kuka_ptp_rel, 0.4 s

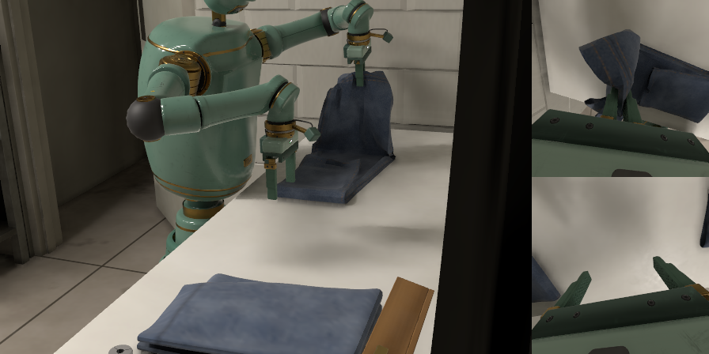R joints 82 78 -71 125 126 -115 85, 391 -354 150, 0 -1 -100, 0 -100 1, 110. L joints 115 60 -87 121 152 -138 114, 412 296 258, 1 17 -99, 0 -99 -17, 10. Torso joints 282. Base. Camera 921 -1752 700, -36 87 -33, 93 36 -4

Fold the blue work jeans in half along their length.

R: PTP_REL {A1 0.09, A2 0.03, A3 -0.27, A4 0.04, A5 -0.19, A6 0.21, A7 -0.08}
L: PTP_REL {A1 5.70, A2 -13.60, A3 -7.74, A4 -1.08, A5 0.34, A6 3.82, A7 8.49}
L: GRIP(7.3)
